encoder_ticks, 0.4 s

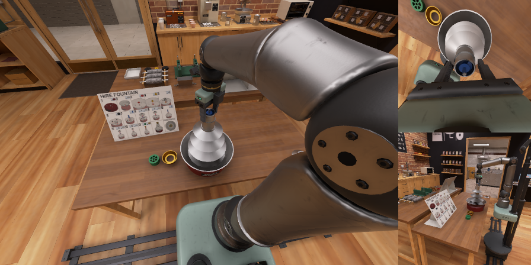R joints -13 -6 -7 113 -1 74 -31, 390 35 347, -1 0 -100, 61 -79 0, 62. Torso joints 444. Base. Camera 8 138 710, 63 -10 -77, -16 -99 0
1900,1978,1974,3329,2038,2888,1696,62,444,0,0,2048

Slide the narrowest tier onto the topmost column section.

1902,1967,1975,3234,2037,2993,1694,62,444,0,0,2048
